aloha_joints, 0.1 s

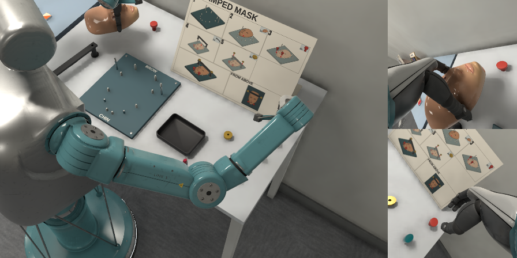R joints 56 44 -9 71 63 -87 -33, 589 -434 113, 0 0 -100, 87 50 0, 44, tips 15 17 124, 24 76 125, 6 76 125. L joints 109 36 -108 108 66 -105 133, 513 247 115, 2 4 -100, -45 -89 -5, 96, tips 15 18 120, 22 -107 124, 4 -109 124. Torso joints 279. Base. Camera -86 -738 1154, 38 38 -84, 72 -70 2
[1.907, 0.637, -1.879, 1.892, 1.156, -1.825, 2.322, 1.00, 0.015, 0.018, 0.120, 0.022, -0.107, 0.124, 0.004, -0.109, 0.124, 0.975, 0.773, -0.163, 1.244, 1.096, -1.515, -0.570, 0.45, 0.015, 0.017, 0.124, 0.024, 0.076, 0.125, 0.006, 0.076, 0.125, 0.279, 0.000, 0.000, 0.000]

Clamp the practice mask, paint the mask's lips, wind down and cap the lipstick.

[1.930, 0.669, -1.886, 2.051, 1.084, -1.746, 2.201, 1.00, 0.014, 0.008, 0.122, 0.020, -0.097, 0.127, 0.004, -0.104, 0.125, 0.974, 0.773, -0.164, 1.244, 1.095, -1.514, -0.570, 0.45, 0.015, 0.017, 0.124, 0.024, 0.076, 0.125, 0.006, 0.076, 0.126, 0.279, 0.000, 0.000, 0.000]
